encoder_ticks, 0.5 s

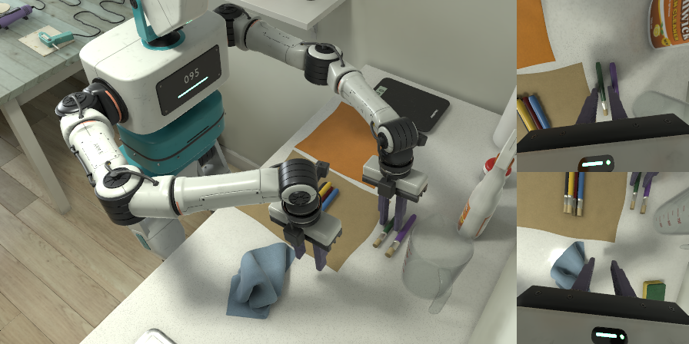R joints 99 23 -88 62 -81 91 -52, 596 -136 1004, 6 14 -99, 100 3 7, 39. L joints 91 2 -84 33 -99 87 -58, 664 99 935, 14 0 -99, 99 2 14, 24. Torso joints 339. Base. Camera 864 -595 1837, -44 51 -74, 77 64 -3
3177,2313,1049,2758,1122,3085,1459,39,3083,2076,1093,2427,925,3042,1384,24,339,0,0,2048

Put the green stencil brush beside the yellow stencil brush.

3166,2332,1059,2725,1123,3067,1406,39,3076,2073,1091,2422,923,3032,1381,24,339,0,0,2048
